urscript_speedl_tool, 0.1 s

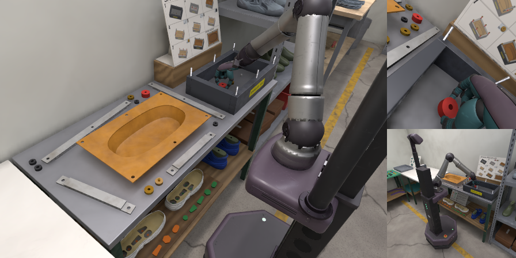R 184 638 1103, 0 100 0, -81 0 59, 19, tips 16 24 124, 16 71 125, 6 44 63, -10 42 56, -22 41 51. Base. Camera 1509, 4 64 77, 100 -7 0

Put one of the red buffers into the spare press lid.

speedl(in_tool([-0.001, 0.004, 0.015, 0.00, 0.00, 0.00]), a=5)
rq_move(246)
set_thumb([0.000, 0.000, 0.000])
set_index([0.000, 0.000, 0.000])
set_middle([0.000, 0.000, 0.000])
set_ring([0.000, 0.000, 0.000])
set_little([0.000, 0.000, 0.000])
set_base([0.000, 0.000, 0.00])
